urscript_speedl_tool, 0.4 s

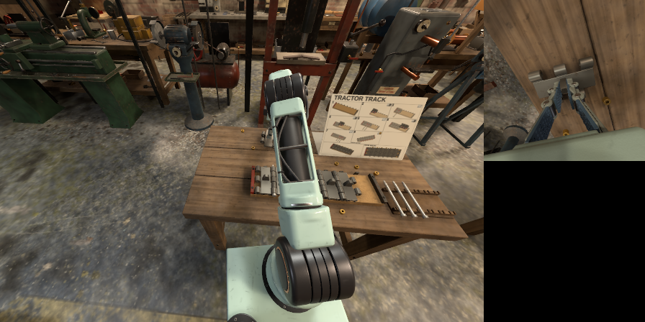R 158 601 695, 0 100 -1, -19 -1 -98, 13. Base. Camera 641, 0 77 64, 100 0 0

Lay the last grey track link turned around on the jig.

speedl(in_tool([0.020, 0.012, -0.052, 0.00, 0.00, -0.16]), a=5)
rq_move(255)
set_base([0.000, 0.000, 0.000])
